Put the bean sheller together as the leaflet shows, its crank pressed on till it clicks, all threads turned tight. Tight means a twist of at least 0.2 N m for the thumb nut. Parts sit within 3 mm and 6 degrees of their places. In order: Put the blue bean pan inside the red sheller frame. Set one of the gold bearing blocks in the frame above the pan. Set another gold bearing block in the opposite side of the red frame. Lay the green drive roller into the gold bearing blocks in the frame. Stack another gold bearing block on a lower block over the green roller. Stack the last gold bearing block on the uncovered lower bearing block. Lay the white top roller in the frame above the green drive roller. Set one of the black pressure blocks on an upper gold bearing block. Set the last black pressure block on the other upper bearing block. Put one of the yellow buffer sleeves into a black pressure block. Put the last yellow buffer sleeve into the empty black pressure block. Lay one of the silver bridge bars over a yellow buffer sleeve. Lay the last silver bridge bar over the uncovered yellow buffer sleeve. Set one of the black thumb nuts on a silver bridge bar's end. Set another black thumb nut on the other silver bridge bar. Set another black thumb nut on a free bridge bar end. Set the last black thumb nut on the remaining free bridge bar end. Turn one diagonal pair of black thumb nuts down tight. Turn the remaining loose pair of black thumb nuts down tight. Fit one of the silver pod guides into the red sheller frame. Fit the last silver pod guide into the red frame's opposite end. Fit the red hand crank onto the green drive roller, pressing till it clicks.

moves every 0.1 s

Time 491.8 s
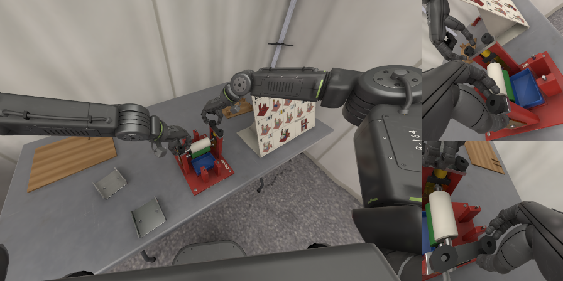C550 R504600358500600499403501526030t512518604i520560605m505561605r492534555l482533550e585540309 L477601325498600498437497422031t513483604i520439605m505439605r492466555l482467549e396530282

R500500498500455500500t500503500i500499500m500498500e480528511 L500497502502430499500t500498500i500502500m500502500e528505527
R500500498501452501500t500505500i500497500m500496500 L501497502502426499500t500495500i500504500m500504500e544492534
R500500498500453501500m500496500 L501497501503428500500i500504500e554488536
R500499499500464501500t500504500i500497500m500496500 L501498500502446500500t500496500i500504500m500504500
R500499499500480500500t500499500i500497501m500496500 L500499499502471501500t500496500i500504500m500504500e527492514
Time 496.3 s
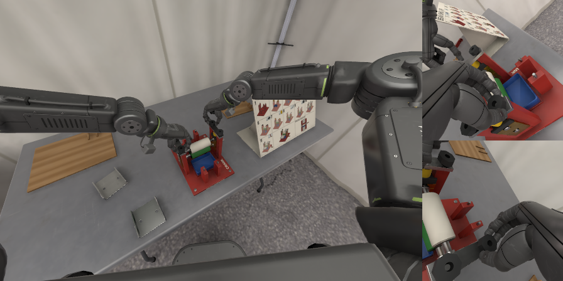C550 R505600358500600499415500552018t511524604i520555605m505554604r492534550l482533545e584535308 L477601325498600499410498456017t514476604i520446605m504445605r492466549l483467545e396528282

R499499499500540499500i499488496m500489495r500500498l500501498e485471498 L501499500501561499500t500480493i499508498m500509497
R499499499500544499500t505525490i498489496r500501498 L501499499500569498500t498481494i499507498r499499499l500499499
R499499499501548500500t505523491i498490496m500490495 L501499499499574498500t496482494m501508497r499499499l500499499
R499499499501546500500t504516495i499493498m499493497 L501499498499571498500t497487496i499505498m500505498e532528532
R499498500502535500500t501505499i500498500m500498500r500499501 L501499498499552498500t499496499i500502499m500502499r501500500l500501500
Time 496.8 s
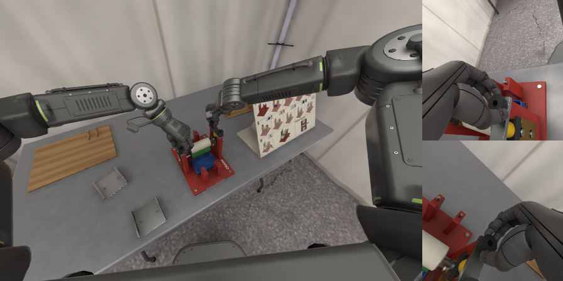C550 R505601358500600499459501591019t511524604i520555605m505554604r492534548l482534543e579526308 L477601325499600501410499544018t515476604i520446605m505445605r491465548l482466544e401544290

R499498500501521500500t500499500i501500500m500500501r500499501l500500501 L502499498499531499500t500501500i500499500m499500500r501501501
Rt500499500i500501500m500501500 Lt500501500i500499500m500499500
Rt501499500i500503500m500502500 Lt499501499i500498500m500497500
Ri500503500m500503499 Lt499501499i500497500m500497500
Rt502497500i500504500m500505500r500500501l500499501 L500499499t498504499i500495500m500495500r500500501l500500501
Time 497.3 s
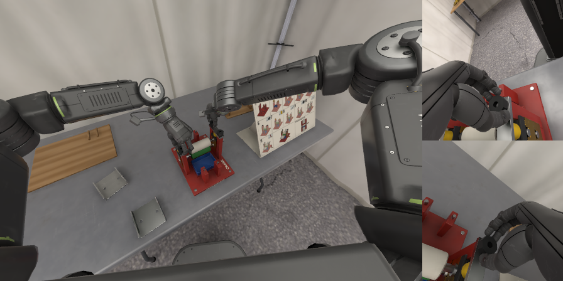C550 R504600358500600499470500596025t510520604i520558605m505557604r492533549l482534544e576525308 L477601325500600500420500560025t517480604i520443605m504442605r492466549l482467544e406546294

Rt503497500r500500502l500500501 Lt496504500m500497500r500500502l501501502
Rt503497500r499501504l500500501 Lr499499504l500500503
R500500499500490500500i500501500l500500501 L500499499500486500500t498501501m501499501r499500504l500500503
R500500498500476500500t501500500r500500503l500500501e510503497 L500500499500463500500i500499501l500500502e479492483
R500500498500462500500r500500502l500500501 L500500499500442500500
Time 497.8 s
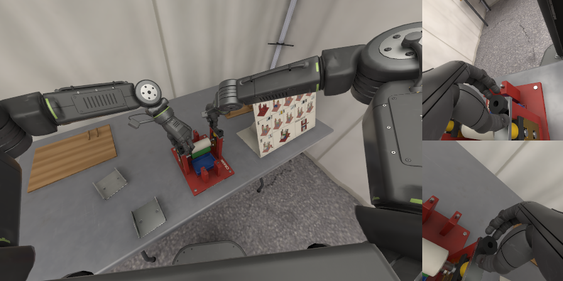C550 R504601358500600499458501591031t513517604i520560605m505561605r492534553l482534546e577526308 L477601325499600500409499542032t513483605i520439605m505439605r492466553l482468548e403545292

R501499498500454500500t500501500r500500502l500500501 L500499499501430500500r500500502l500500501
R500498499501454501500l500500501 L500498499501430500500l500500501e480464473
R501498501501457501500l500500501 L501498499501436499500
R501499501501461501500r500500501l500500501 L501498498500442498500r500500501l501500501e500461487
R501499500501461501500l500500501 L501498497500443498500e501478493
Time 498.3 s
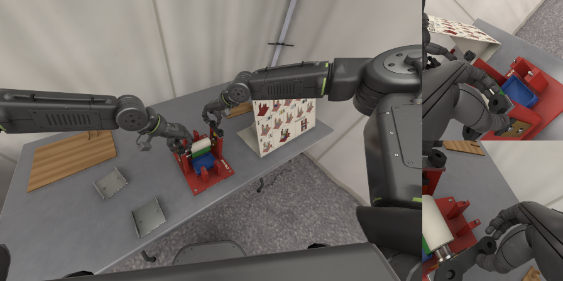C550 R504600358501600499414501552030t513518604i520560605m505561605r492534555l482534548e583532308 L477601326498600500411498455032t513483605i520439606m505439606r492466555l482468549e396531282

R501500499501460501500l500500501 L501498497500441498500
R500499498501458501500l500500501 L501498499501437499500l500499501
R500500498500455501500l501499502 L502498501502432499500
R500500498500452501500t500504500i500496500m500496500e476528512 L502498502503427499500t499494500i500506500m500506500e535500531
R500500498500450501500 L501498502503425499500e549493536
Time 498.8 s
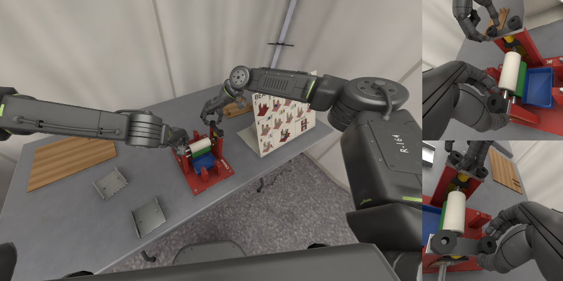C550 R505600358501600499400500495027t513519604i520559605m505559605r492534556l482533550e582546311 L477601325500600498479498402027t513481605i520441606m505441606r492466555l482467550e401531286

R500499498500456501500t500504500 L500497501503434500500t500494500i500507500m500506500
R500498498501469501500t499504500i500497500m500496500 L500498500502455501500t500497499i499503499m500502499e539493523
R500499499501490500500t499501499i500501500m500501500 L500498499501486501500t502486496i499506498m500505497r500500499l500500499
R499500499501514499500t500510498i499497500m500497499r500500499l500500499 L500499499500522501500t503477491i498510496m499510495r500500497l500500498e486498490
R499499499500534499500t501519494i499492498m500492497r500500497l500500498 L500499499500550500500t502480493i499508497m499509496
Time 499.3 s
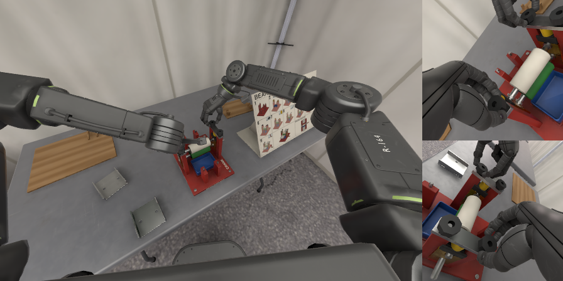C550 R504600358500600500404500472021t514522604i520556605m505556604r492534555l482533549e575550313 L477601325500600499512499401018t513477604i520446605m505445605r492466554l482467549e411528293

R499499499500545499500t501522493i499491498m500491497 L499499499500567500500t502480493i499508497m500509496l501500498e455502467
R499499499500547500500t501520493l501500498 L499499499500571500500t501478492i499510497m500510496r500500498l501500498
R499499499500545501500t502523491i498492497m499491496r500500498l501501498e518472490 L500499499500569500500t500475490i498512496m500511495r500500498
R499499499501541501500t503527489i498490496m499490495r500500498 L500499499501564499500t498474489m500512495r500500498l500500498
R500499499501538501500r500500498l500500498 L500498500501558498500t496475490i498514495r500500498l500500498e490503491
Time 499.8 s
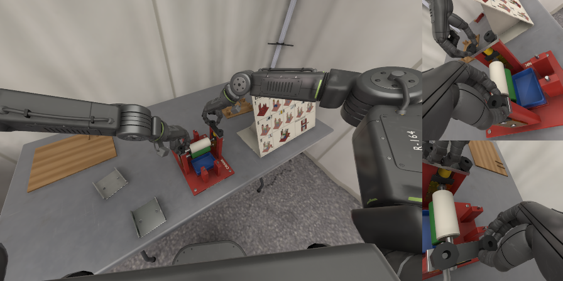C550 R504600358501600500405501532018t513523604i520554604m505554604r492534552l483533546e584541309 L477601325498600498428497430017t518475604i519445605m504446604r492467551l482467546e398527282

R500498500501536501500m500490496r500500498l500500498 L500498500501555498500r500500498
R500498500500536501500r500500498 L501498500501554498500t493476490i499515495r500500498l500500498
R500498500500539500500r500500498l500500498e487471497 L501499498500560498500t489477490m501509496r500499498l500499498
R499499499500543500500 L501498498500567498500t485479491i499514495m501507497
R500499500500547500500r500501498l500501499 L502498496499573498500t485481492i499513496m501505498
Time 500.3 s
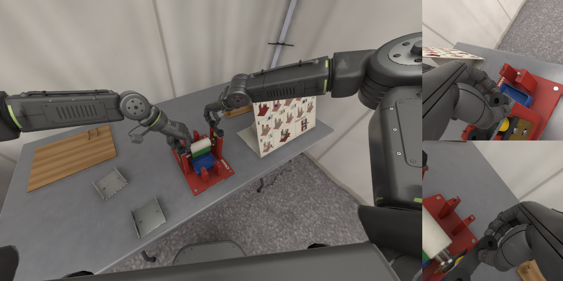C550 R505600357500600499435501576018t513524604i520554604m505555604r492534549l482533544e582528307 L477601326498600500400498501016t521474604i520443605m504449604r492466548l482466543e396538284

R500498500501548500500t502521492i499492498m500492497 L503498495499574498500t490485495i499510497m501503499e533527533
R500498500502538500500t501508498i500497499m500497499r499500500l500500501 L502498494499558498500t495494498i499505499m501501499
R500498500502522499500t500499500i500501500m500501500r500499501l500499501 L501498497500537499500t501500500i500499500m500501499
R500499500501492499500t501498500i500501500 Lt499501500i500497500m500500499
R500499499500465499500t501498500i500502500m500501500e518515499 Lt498502500i500496500m500500499
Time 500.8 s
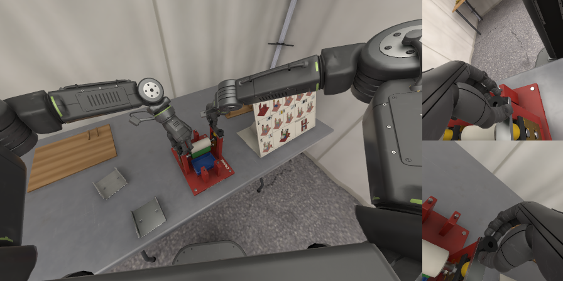C550 R504600358500600499461501592022t513521604i520555604m505556604r492534549l482533544e577525308 L477601325500600500419500559019t523476604i520443605m504446604r492466548l482466543e405545293

R501500499500446500500t501498500i500502500m500502500 Lt497502500i500496500m500499499
R501499500501439501500t500497500i500503500m500503500e527538501 Lt497505500i500495500m500496500r500500501l500501501
R501499501501437501500i500502500m500503500e520553505 Lt493506501i500497501m501495501r500500503l500500502
R500498501501434501500 Lt491505500i500499500m501495501l500501503
R500499500500430501500t499504501i500498501m500497501r500500506l500500506 Lt493502500m501497501r500500505l500501505
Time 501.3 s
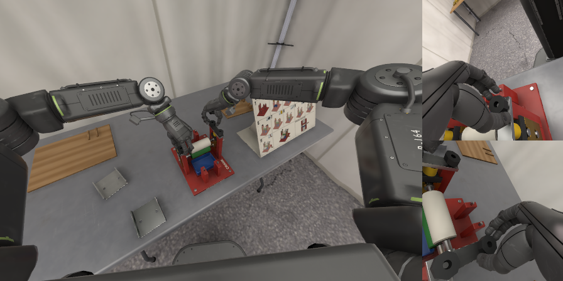C550 R504600358502600499409502542028t513519604i520558604m505560604r492534549l482533544e585539309 L477600325500600500420500560030t516482604i520439605m505441605r492466550l482466545e406545294

R500499499500427502500 Lt497500500
R499499497499431503500t500505500i500497500e458531516 Lr500500504
R499499496499450503500t500502500i500499500m500499500
R499499497500478502500t501511497i499494498m500496498r500501500l501500499 Ll501500501
R500499498501516500500t502522492i498490497m500491496r500500498l501500498 Lt499500500
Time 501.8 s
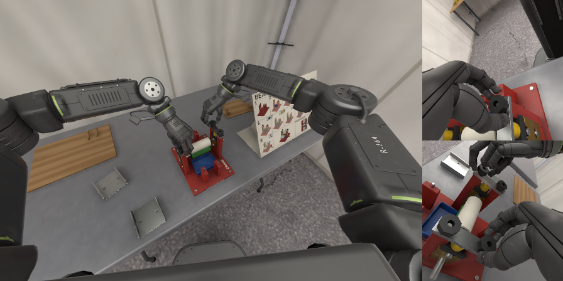C550 R504600358500600499406500466021t513522605i520555605m505555605r492534555l482533550e574552313 L477600325500600500420500560030t513482604i520439605m505439605r492466555l482467549e406545293

R500500499501546499500t503530487i498487495m500488494e531485490
R500499499501565499500i498488496m500489495r500500498l501500498
R500499499501571500500t502528488i498487496m499488495r500500498l500500498
R499498499501569502500i498486496r500500498e511448488
R499499499500566502500r500500498l500500498e498456493
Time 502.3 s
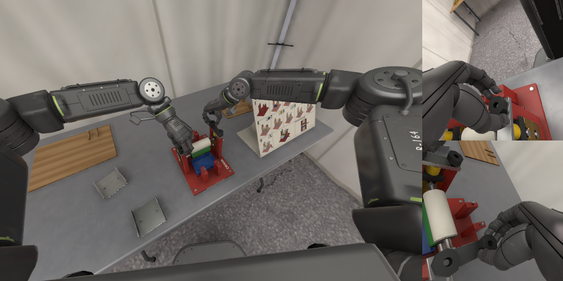C550 R505601358502600500412502548018t514524604i519554605m504555604r492534552l482533547e585541309 L477601325500600500420500560030t512482604i520439605m505439605r492466555l483467550e406545294

R499499499500566502500t501526489i499487496m500489496r500500498
R500499500500568502500t501522492i499490497m500491497
R500498500502556501500t501509498i499496499m500496499
R500498500502537501500t501499500i499501500m500499500r500500501l500500501
Rt501499500i499501500m500501500
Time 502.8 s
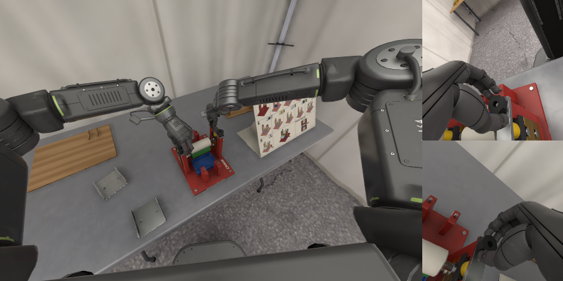C550 R505600358500600500467500595021t513522605i520555605m504555605r492533551l482533546e580531309 L477601325500600500420500560030t512482604i520439605m505439605r492466555l483467550e406545294

Rt501499500i500502500m500502500
Rt501499500i500503500
Rt501497500i500505500m500504500
Rt500495499r500500502l500500501
Rt499497499m501503500r500500503
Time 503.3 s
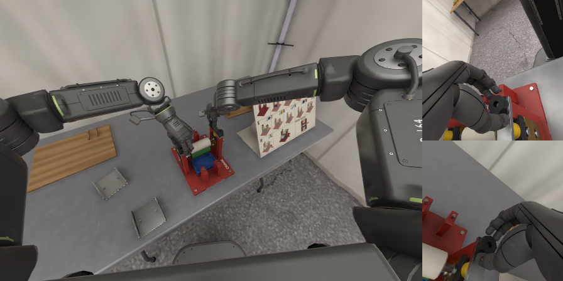C550 R505600358500600500470500596030t514518604i519560605m504560605r492533552l482533547e579531309 L477601325500600500420500560030t512482604i520439605m505439605r492466555l483467550e406545294

R500500499500491500500t499499500l500500501
R500500498500470500500l500500501
R500500498499450500500r499500501l500500501
R501499499500439500500r499500501l500500501
R500498501501436501500l500500501
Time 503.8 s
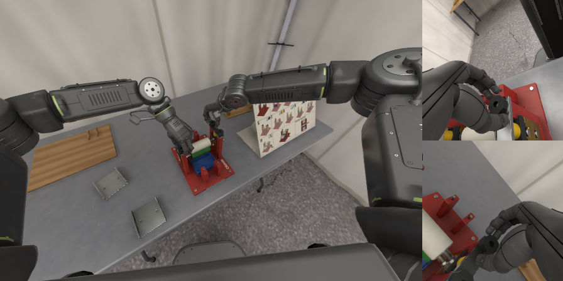C550 R505601357502600498428503569031t513517605i519561605m505561605r491533555l482533549e583533308 L477601325500600500420500560030t512482604i520439605m505439605r492466555l483467550e406545294

R500498501501433502500l500500501e508551505
R500498500501430502500t499502500i501499500m500499500l500500501
R500499499500426502500t499505500i501496500m500496500
R500499498500427503500
R499499497499443503500t500505500i500496500m500496500e459520513
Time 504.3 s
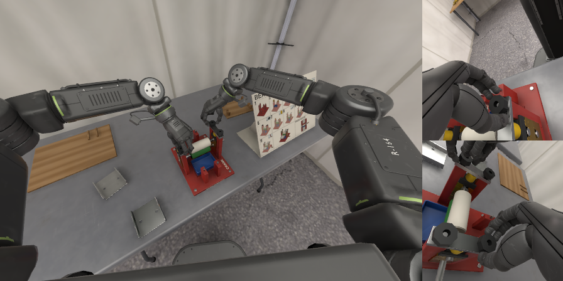C550 R505600358502600500402502482023t512522605i520558605m505557605r491533555l482533550e580551312 L477601325499600500420500560030t512482604i520439605m505439605r492466555l483467550e406545293

R498499497500468502500t500504500m500496500
R499499498500505501500t501507498m500498499
R500499499501538500500t501518494i499493498m500494497r500501498l501500498e527489491 Le501502501
R501499499501559499500t503528488i498489496m500490495r500500497
R500499499501568500500t503528489i498488496m499489496
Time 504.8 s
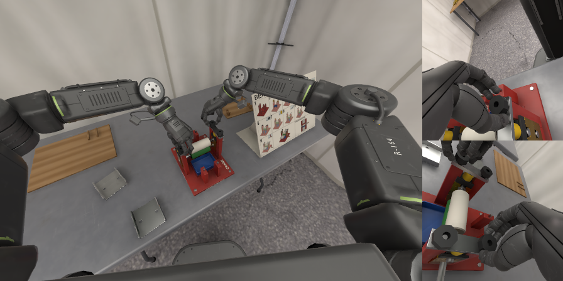C550 R505601358502600500400502505019t513524604i520556605m505555604r491534553l482533548e581551311 L477601325500600500420500560030t512482604i520439605m505439605r492466555l483467550e405545293

R499498498501569501500i498486495m499487495r500500498l501500498e520458488
R499498498500568502500r500500498
R499499498500568502500t503527489m500489496r500500498l500500498
R499499499500570502500t504527489i497487496r500500498l500500498e479469502
R499498499501561502500t503514496i498494498m500494498r500500499l500500499
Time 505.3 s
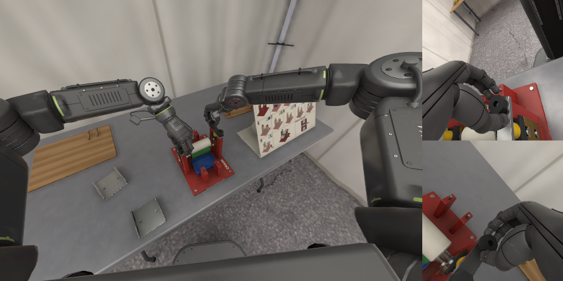C550 R505601358501600498445502584018t511525604i521555604m504555604r492533550l482533545e584535308 L477601325500600500420500560030t512482604i520439605m505439605r492466555l483467550e406545294

R499498500502542501500t501500500i500501500m500499500r500500501l500500501
R499498500502510501500t501499500m500501500
R499499499500475500500t501499500i501502500
R500500499499450500500t502499499i500502500m500502499
R500499499500439500500t501498499i500503500m500502499
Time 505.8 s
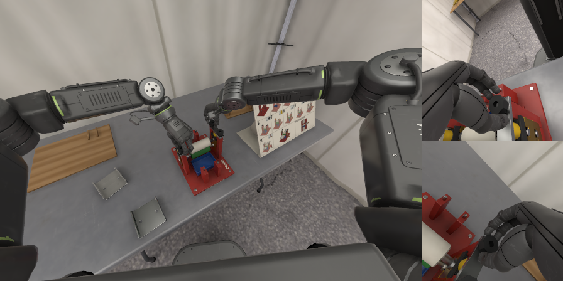C550 R504601357501600498438502579023t512521604i521558605m504557604r492533552l482533546e583534308 L477601325500600500420500560030t512482604i520439605m505439605r492466555l483467550e406545294

R501499501501436501500t501497500m500503500
R500498501501434502500i500501500m500502500
R500499500500431502500t501502501i499499501m501500501r500501504l500500504
R499499499500428502500t501504501i499497501m501497501e471540514
R499499498500429502500t500505500
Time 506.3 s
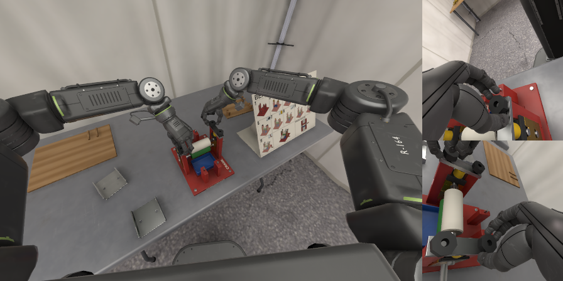C550 R505601358502600499400502509025t513521605i520558605m505558605r492534555l482533549e583548311 L477601325500600500420500560030t512482604i520439605m505439605r492466555l483467550e405545293

R499498497500446503500t500504500i500495500m500496501r500500501
R499499497500471502500t500506498i499497499m500499499l501500500
R500499498500508501500t501517495i499492498m500494498r500500498l501500498e506498499
R501499499500540499500t503528489i498488496m500490495
R501499499500562499500t503529488i498487496m500489496r500500497e536472487 L501499498
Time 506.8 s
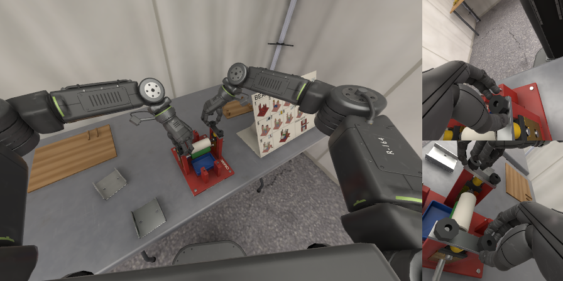C550 R505601358501600500401501488018t512524604i520556605m505554604r492534554l482533549e578551312 L477601325500600500420500560030t512482604i520439605m505439605r492466555l483467550e406545293

R500499498501571500500t504529488i498485495m499489495l500500498
R499498498501570501500t504527489r500500498
R499499497500567502500t504526490r500500498l501500498e502456492
R499499498500566502500t504524491i498487496m500492497r500500498l501500498e492469497
R499499498500569502500t504520493i498490497m501494498l500500499
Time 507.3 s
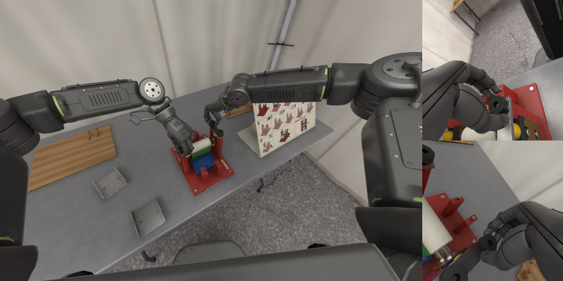C550 R505601358502600499425502567017t510525604i521555605m504554604r492534551l483533546e585535308 L477601325500600500420500560030t512482604i520439605m505439605r492466555l483467550e406545294

R499498499502559502500t503510498i499495499m500497499
R499498500502540501500t501500500i499500500m500499500r500500501l500500501
R499498500502521501500t501499500i500501500m499500500
Rt501499500i500502500m500501500
Rt502499500i500503500m500502500
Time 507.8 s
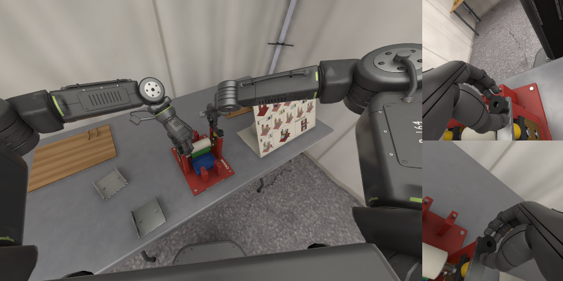C550 R505600358499600500470500595021t509522604i520556605m504555605r492534552l482533547e580532309 L477601325500600500420500560030t512482604i520439605m505439605r492466555l483467550e406545294

Rt502498500i500504500m500503500
Rt503495500i500504500m500504500r500500502l500500501
Rm501504500
Rt502497500l500499502
Rt501500500r500500502l500499502
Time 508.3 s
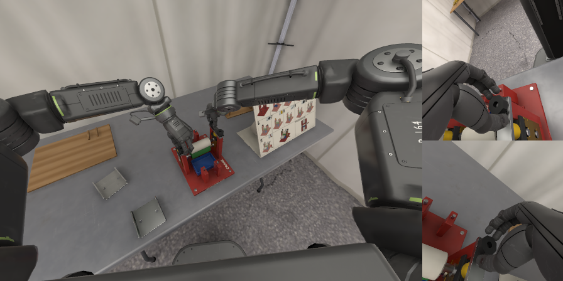C550 R505600358500600500471500596031t513517604i521561605m505560605r492534554l482533548e579533309 L477601325500600500420500560030t512482604i520439605m505439605r492466555l483467550e406545293

R500500499500486500500i499500500l500500501
R500500498499463499500t500501500l500500501e513503496
R500500498499445499500
R501499499500437500500m500501501
R500498501501436502500e513538502
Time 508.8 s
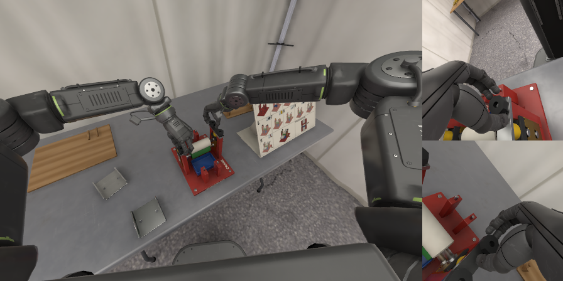C550 R504601357502600498431503572031t513518604i520561605m505561605r492534555l482532549e584535308 L477601325500600500420500560030t512482604i520439605m505439605r492466555l483467550e406545294

R500497501501433502500
R500498500500430502500t500504500i500496500m500496500
R500499499500426502500t500505500i500495500m500494500
R499499498500431503500t500505500i500495500
R499499497500450503500t500504500m500495500
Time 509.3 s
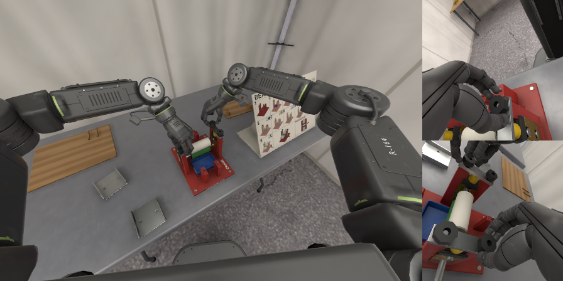C550 R505601358501600500402501478023t513521605i520557606m505556606r492534555l482532550e579551312 L477601325500600500420500560030t512482604i520439605m505439605r492466555l483467550e406545293

R499499497500478502500t500507498i500496499m500497498
R500499498500515500500t501518494i499492497m500493496r500501498l501501498e512495496
R500500499501545499500t503529488i499487495m500489494r500500497
R500499499501564499500
R500498498501571501500t504528489i498487496m499488496r500500498l500500498e530462486
